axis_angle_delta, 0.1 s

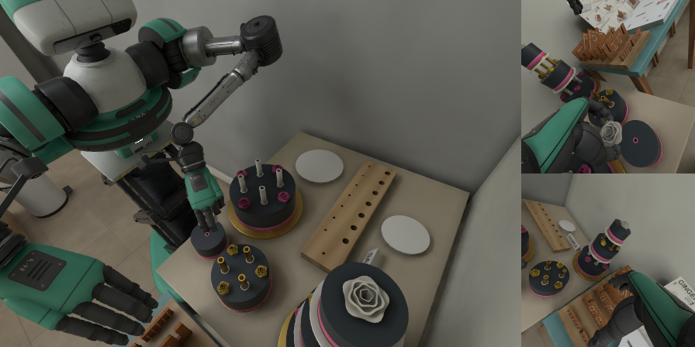R 519 -294 314, 1 0 -100, 91 41 1, 96, tips 15 -12 123, 21 106 124, 4 106 125, -13 107 122, -28 104 102. L 408 -65 141, 0 -1 -100, -88 48 0, 41, tips 15 -17 124, 24 -73 125, 6 -73 125, -10 -43 56, -22 -42 51. Base. Camera 796 -237 678, -49 50 -71, 78 62 -11

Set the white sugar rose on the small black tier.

right position: 0.0 0.0 0.0; thumb: 0.0 0.0 0.0
left position: -1.7 -0.8 -2.3; rotation: 0.10 0.96 -0.27 0.3; gripper: 2.6; thumb: 0.0 -1.2 -0.2; index: 0.0 0.6 -0.1; middle: 0.0 0.6 -0.2; ring: 0.0 0.0 0.0; little: 0.0 0.0 0.0
base: 0.0 0.0 0.0
